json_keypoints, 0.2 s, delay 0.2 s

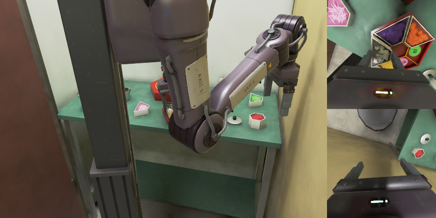R 375 24 248, 0 0 -100, 0 100 0, 110. L 96 370 63, 0 0 -100, 98 18 0, 56. Base. Camera 37 -652 642, 2 87 -50, 100 -5 -5
{"right": {"points": [375.1, 24.1, 368.5, 374.8, -41.1, 248.6, 374.8, 88.9, 248.3]}, "left": {"points": [96.4, 370.2, 183.0, 133.6, 377.1, 62.9, 58.7, 363.3, 63.0]}, "base": [0.0, 0.0, 0.000]}

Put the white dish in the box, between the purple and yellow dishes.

{"right": {"points": [375.0, 24.3, 368.5, 374.9, -41.1, 248.7, 374.8, 88.9, 248.3]}, "left": {"points": [95.9, 370.6, 163.1, 131.0, 377.1, 43.0, 60.1, 364.1, 43.2]}, "base": [-0.1, 0.1, 0.000]}
